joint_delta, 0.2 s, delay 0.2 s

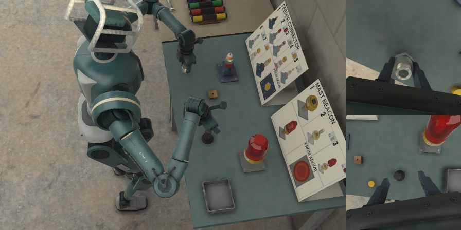R joints 55 59 -38 130 -108 98 43, 420 -227 200, 40 14 -91, 27 -96 -2, 67. L joints 61 52 -71 120 -108 95 84, 379 196 55, 0 0 -100, 32 -95 0, 40. Torso joints 415. Base. Camera 156 -1032 1564, 7 54 -84, 99 -13 -1

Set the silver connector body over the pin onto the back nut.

R445427469506377352463500 L600425541385576585574489 T501 B500500500
